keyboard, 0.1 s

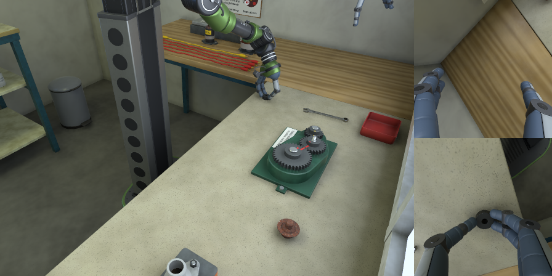R 256 610 1121, 0 100 0, -61 0 79, 21, tips 0 -18 143, 12 20 146, -12 20 145. L 671 316 1265, 41 91 -1, -89 39 -24, 126, tips 0 75 145, 12 -74 147, -12 -74 147. Base. Camera 629, 0 60 80, 100 0 0

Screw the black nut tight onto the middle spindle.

R> r3 x15
